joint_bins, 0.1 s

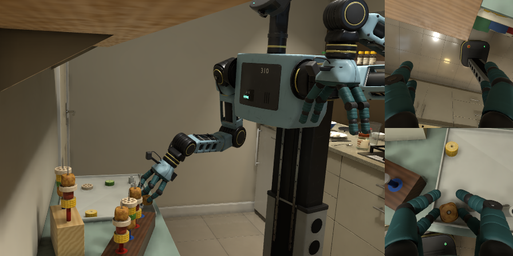R joints -21 11 -17 120 -16 -61 122, 427 -196 77, 64 -8 -76, -13 -99 0, 23, tips 19 -20 131, 19 19 131, -19 23 132, -19 -23 132. L joints 86 110 -57 125 -71 113 -70, 272 435 427, 0 0 -100, 0 -100 0, 112, tips 19 66 131, 19 -66 131, -19 -66 131, -19 66 131. Torso joints 873. Base. Camera 937 972 548, -50 -85 -18, -86 50 4

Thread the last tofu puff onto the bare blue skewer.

133 134 128 132 142 124 117 58 128 128 128 128 128 128 128 128 128 128 128 128 128 128 128 128 128 128 128 255 128 128 128 128 128 128 128 128 128 128 128 128 128 128 128 128
